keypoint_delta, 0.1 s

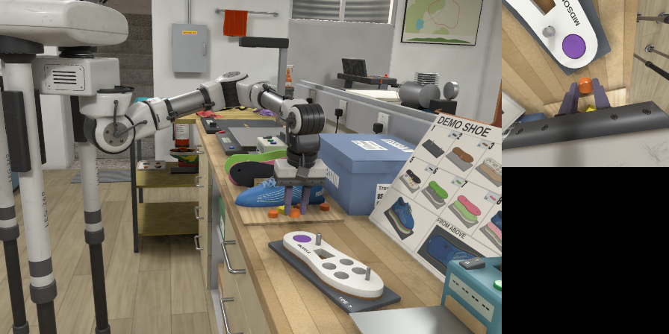R 118 361 941, -3 98 17, -99 0 -15, 26. Base. Camera 445, 1 27 96, 100 -4 0

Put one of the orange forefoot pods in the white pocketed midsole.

R524493457494501497509501500 B500500500
